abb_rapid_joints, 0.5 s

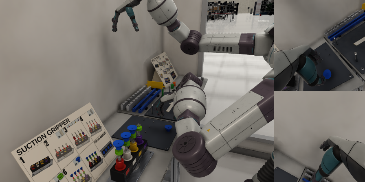R joints 97 11 -34 76 33 -111 31, 836 -55 582, 0 0 -100, 100 0 0, 119, tips 21 -14 152, 30 130 154, 6 130 155. L joints 59 33 -68 126 19 -97 73, 556 5 105, 3 1 -100, -100 0 -3, 54, tips 21 -21 153, 34 -95 155, 9 -95 155. Torso joints 542. Base. Camera 262 1032 670, 40 -84 -36, -91 -42 -4
T_ROB_R: MoveAbsJ [96.9,10.5,-34.2,75.7,33.2,-110.7,31.4], vmax, fine, tool0;
T_ROB_R: g_MoveTo 119.0;
T_ROB_R: Set_thumb [21.3,-13.6,151.9];
T_ROB_R: Set_index [29.9,129.6,153.6];
T_ROB_R: Set_middle [5.7,130.2,154.5];
T_ROB_L: MoveAbsJ [59.4,33.3,-68.1,126.3,19.3,-97.3,72.9], vmax, fine, tool0;
T_ROB_L: g_MoveTo 53.5;
T_ROB_L: Set_thumb [21.0,-21.1,153.4];
T_ROB_L: Set_index [34.0,-95.0,154.5];
T_ROB_L: Set_middle [8.9,-95.0,154.6];
Set_torso [542.4];
Set_base [0.0,0.0,0.0];

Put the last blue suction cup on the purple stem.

T_ROB_L: MoveAbsJ [58.6,33.0,-68.6,125.7,18.2,-96.5,73.2], vmax, fine, tool0;
T_ROB_L: g_MoveTo 53.4;
T_ROB_L: Set_thumb [21.0,-21.2,153.4];
T_ROB_L: Set_index [34.0,-95.2,154.5];
T_ROB_L: Set_middle [8.9,-94.9,154.6];
